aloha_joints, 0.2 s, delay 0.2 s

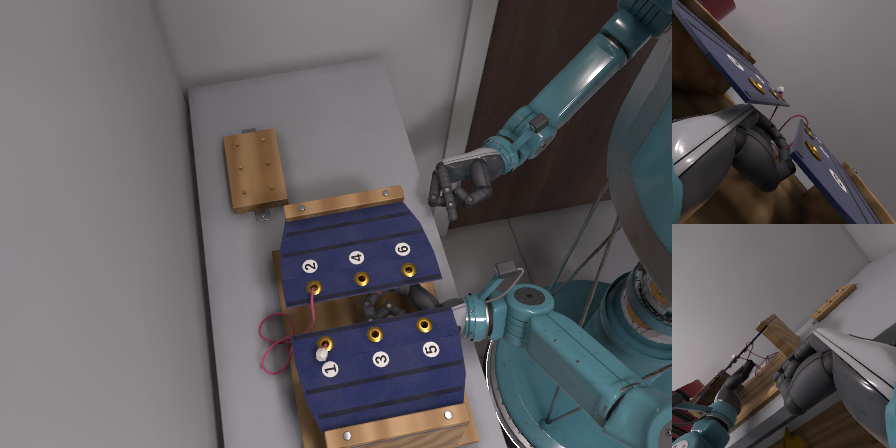R joints -23 27 -18 99 7 28 96, 351 -157 812, 45 89 0, 89 -45 1, 0, tips 21 44 80, 18 47 124, 6 44 74. L joints 44 10 -96 73 117 67 29, 517 -54 839, 63 -77 3, -77 -63 0, 0, tips 17 -40 105, 20 -48 107, 7 -44 65. Torso joints 303. Base. Camera 636 326 1674, -11 -51 -85, -97 25 -3
[0.766, 0.170, -1.672, 1.270, 2.039, 1.173, 0.503, 0.00, 0.017, -0.040, 0.105, 0.020, -0.048, 0.107, 0.007, -0.044, 0.065, -0.397, 0.465, -0.315, 1.732, 0.126, 0.490, 1.670, 0.00, 0.021, 0.044, 0.080, 0.018, 0.047, 0.124, 0.006, 0.044, 0.074, 0.303, 0.000, 0.000, 0.000]

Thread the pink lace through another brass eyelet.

[0.642, 0.329, -1.748, 1.539, 1.902, 1.361, 0.471, 0.00, 0.020, -0.055, 0.097, 0.023, -0.034, 0.096, 0.007, -0.045, 0.063, -0.397, 0.465, -0.316, 1.731, 0.126, 0.491, 1.670, 0.00, 0.021, 0.044, 0.080, 0.018, 0.048, 0.125, 0.007, 0.043, 0.074, 0.304, 0.000, 0.000, 0.000]
